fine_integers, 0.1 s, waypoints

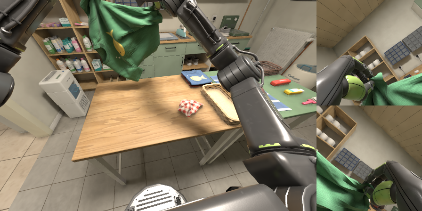R 746 -146 444, 82 -1 -57, 57 1 82, 0, tips 20 48 121, 24 59 126, 4 52 124, -12 50 122, -28 52 110. L 744 117 491, 82 0 -57, -57 0 -82, 0, tips 17 -48 121, 22 -61 126, 4 -55 124, -13 -53 122, -28 -54 109. Base. Head -12 45. Camera 104 -17 470, 69 -15 -71, -21 -98 0
74627,-14560,44401,16336,16397,8433,0,1957,4778,12130,2425,5879,12617,410,5233,12368,-1227,5013,12184,-2769,5233,10959,74429,11717,49056,-16399,16339,-8573,0,1695,-4809,12067,2235,-6086,12604,421,-5528,12376,-1258,-5268,12183,-2783,-5448,10934,0,0,0,-2085,7854

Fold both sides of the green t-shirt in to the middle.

74576,-14582,44446,16333,16502,8457,0,1955,7163,10758,1928,3813,11751,433,4719,12100,-1229,5144,12186,-2752,5324,10960,74356,11733,49045,-16397,16339,-8576,0,1960,-7025,10851,1977,-3931,11711,462,-4920,12091,-1260,-5349,12184,-2773,-5488,10935,-1,23,3,-2181,7855
